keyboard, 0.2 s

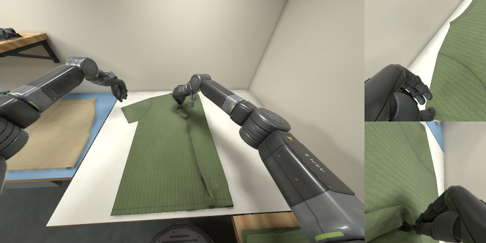R -7 427 594, 7 90 42, -96 -5 28, 0, tips 15 41 126, 22 51 126, 4 49 126, -13 47 121, -28 49 109. L -314 368 544, 0 100 0, -29 -1 -96, 12, tips 15 -34 124, 21 -60 126, 4 -60 125, -12 -61 122, -28 -63 109. Base. Head -3 35. Camera 471, 1 70 71, 100 -1 0

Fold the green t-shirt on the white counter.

R> a7 r11 s1 l2
